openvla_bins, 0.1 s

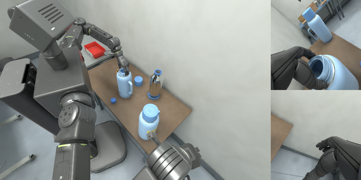R 152 230 421, 0 62 78, 93 -29 24, 81, tips 13 -10 103, 18 89 104, 3 90 105, -11 90 102, -24 88 86. L -89 -137 884, 0 63 78, -67 -58 46, 63, tips 13 -4 105, 21 -79 106, 6 -80 105, -8 -34 53, -17 -33 48. Base. Camera 872, 0 -62 -78

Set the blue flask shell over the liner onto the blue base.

128 128 128 128 128 128 255 128 128 128 128 128 128 128 128 128 128 128 128 128 128 128 128 128 128 128 128 128 151 128 128 128 128 128 128 128 128 128 128 128 128 128 128 127 128 128 128
